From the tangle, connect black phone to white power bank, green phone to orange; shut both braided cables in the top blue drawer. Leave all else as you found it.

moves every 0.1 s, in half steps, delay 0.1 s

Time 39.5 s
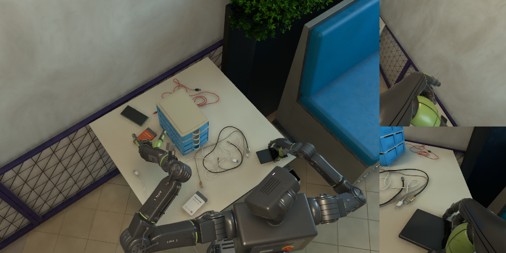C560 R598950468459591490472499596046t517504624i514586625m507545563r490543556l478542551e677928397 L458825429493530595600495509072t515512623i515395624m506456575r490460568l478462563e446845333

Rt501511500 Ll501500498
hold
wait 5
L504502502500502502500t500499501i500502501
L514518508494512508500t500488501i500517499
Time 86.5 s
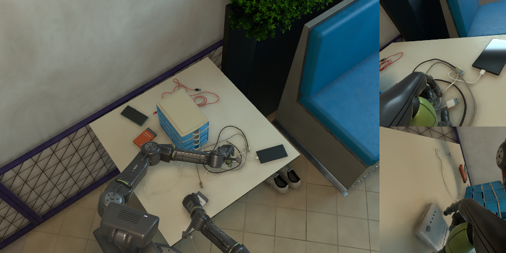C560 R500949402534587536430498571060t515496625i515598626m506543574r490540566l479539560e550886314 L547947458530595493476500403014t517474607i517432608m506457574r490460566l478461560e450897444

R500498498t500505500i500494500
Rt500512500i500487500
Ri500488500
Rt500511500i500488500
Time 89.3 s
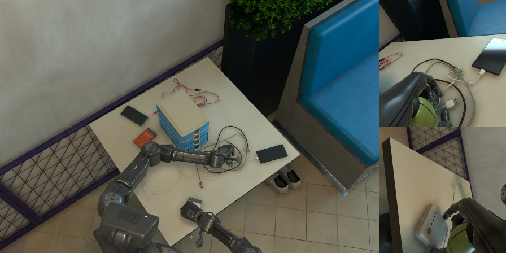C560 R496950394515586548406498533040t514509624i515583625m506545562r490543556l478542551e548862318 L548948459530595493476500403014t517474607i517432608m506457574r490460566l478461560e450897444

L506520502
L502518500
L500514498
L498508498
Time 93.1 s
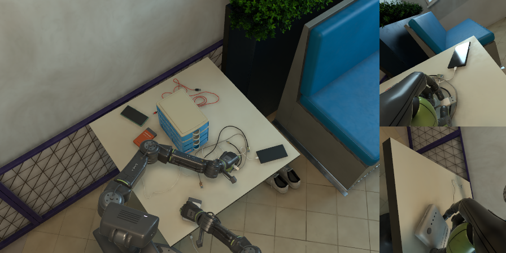C560 R496950394515586548406498533040t514509624i514583625m506545562r490543556l478542551e548862318 L549945448523597508438521424004t518467606i519441609m506456566r490458559l478459553e448895446

L496500470516530506500
L488498472512532506500
L480498476508532506500
L470496478500532506500e466480520
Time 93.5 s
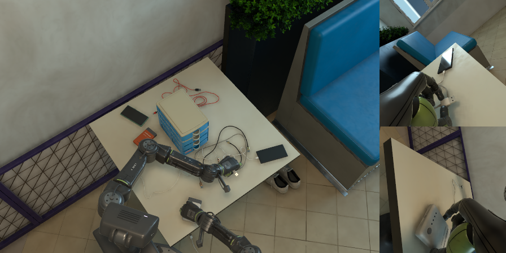C560 R496950394515586548406498533040t514509624i514583625m506545562r490543556l478542551e548861318 L547945441521596517420527446004t518467606i519441609m506456566r490458559l478459553e446894447

L462496480494532508500e458476522
L454496484488532510500m500500501r500501500l501500501e452472522
L450494484484534510500
L448494484484534508500t500497498
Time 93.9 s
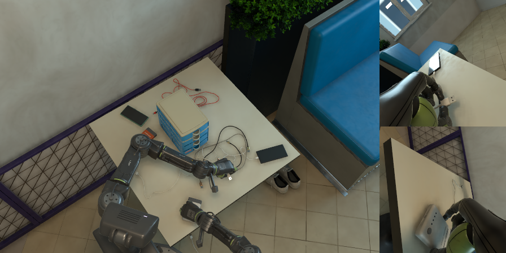C560 R495950394515587548406498533040t514509624i514583625m506545562r490543556l478542551e548861318 L541945437520597511409522464004t518467606i519441609m506456566r490458559l478459553e437890452

L448494484484532508500t500496498i500506497m500500499r499500499l500500499
L448494486484532510500m500500498r499499498
L450494486484532510500t500495498i501507497m500500497l500499498
L450494484484532510500t500494497i501508496m500499498r500499498
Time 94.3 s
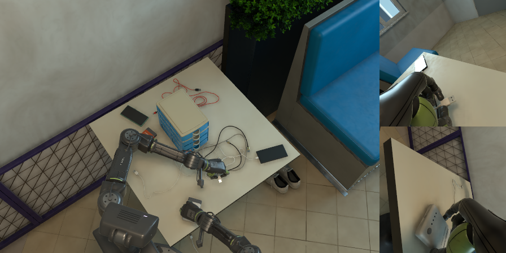C560 R495950394515587548406498533040t514509624i514583625m506545562r490543556l478542551e548861318 L529945434514599496402513485004t518467606i518441609m506456566r490459559l479459553e426884455

L450496484484532510500m500499498r500499498l500499498
L450496484484534510500
L450496484482534510500
L452496482484532510500
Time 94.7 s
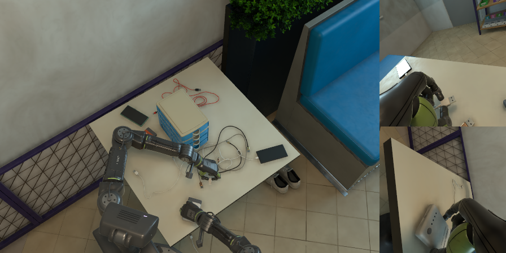C560 R495950394515587548406498533040t514509624i514583625m506545562r490543556l478542551e548861318 L517944430503598481401505511004t518467606i518441609m506455563r490457556l478458551e419881456

L456500480486530510500
L464506474488524506500t500495497i501507496
L470514470492516504500t500496498
L478522468496508504500t500498499i501505498m500500501r500500501l501500501
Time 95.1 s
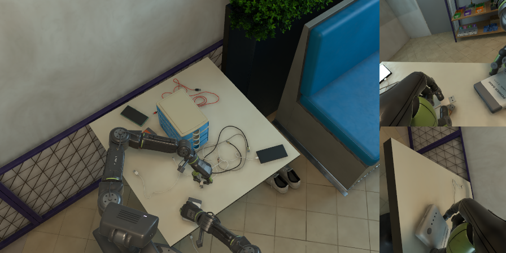C560 R495950394515587548406498533040t514509624i514583625m506545562r490543556l478542551e548861318 L507944425492595471405502532004t518467606i518441609m506455563r490457556l478458551e416883456

L484526468m500501502r500501502l501501502e500502500
L490526472m500501503
L494522480r500501502
L494522486
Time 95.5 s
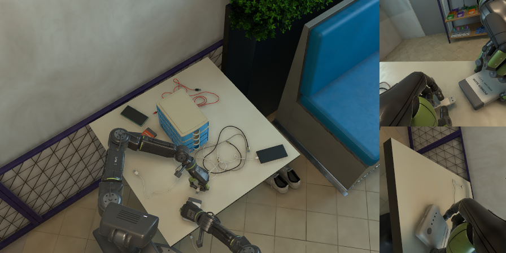C560 R495950394515587548406498533040t514509624i514583625m506545562r490543556l478542551e548861318 L503950419490595470406501535004t518467607i518441609m506456565r490458558l479459552e415885456

L496518490
L498510494
hold
Rt505536493 Lt500497498i501505497l500500501
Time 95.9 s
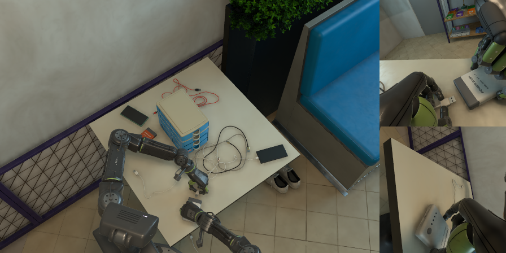C560 R495950394515587548406498533040t514509624i514583625m506545562r490543556l478542551e548861318 L503953417490595470406501535004t518467607i518441609m506456566r490458559l479459553e415886455

Lt500496498
L500502496500502500500t500494497i501507496m500500499r500499499l500500499
L500498494496508504500t501491496i502510495
L500494492490514506500t501489495i503512494m500499498r500499498
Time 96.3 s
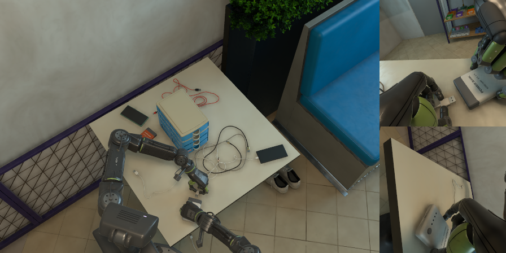C560 R495950394515587548406498533040t514509624i514583625m506545562r490543556l478542551e548861318 L503953417490595469407501536004t518467606i518441608m506456566r490458558l478459553e415886455

L502490490488516508500t500491495i502511494m500499498r500499498l500499499
L502488490488516506500t500494497i500507496m500499498l500499499
L500490492492510504500t500495498i498506497
hold
